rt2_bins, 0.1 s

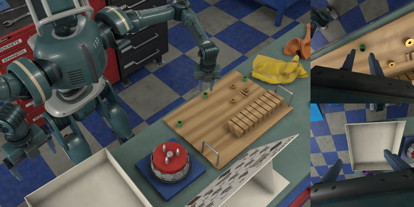R 360 -389 1187, 0 0 -100, 0 100 0, 110. L 417 384 932, 0 0 -100, 73 69 0, 35. Base. Camera 1023 -509 2032, -49 46 -74, 73 68 -6

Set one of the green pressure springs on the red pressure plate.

0 128 128 128 128 128 128 0 128 128 124 128 128 128 173 128 128 128
